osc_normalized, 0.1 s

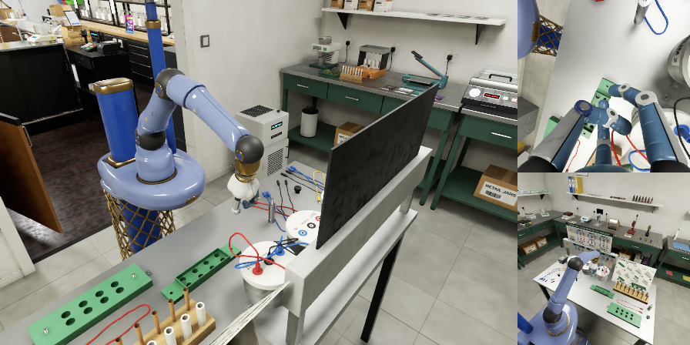R 525 9 186, -30 16 -94, 94 -10 -32, 25, tips 0 28 103, 15 9 147, -15 8 147. Base. Camera 1102 -564 794, -57 64 -51, 75 67 2

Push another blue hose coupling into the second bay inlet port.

[-0.080, 0.010, -0.015, -0.026, 0.075, -0.112, 0.63, 0.000, 0.000, 0.000, 0.000, 0.000, 0.000, 0.000, 0.000, 0.000, 0.000, 0.000, 0.000]
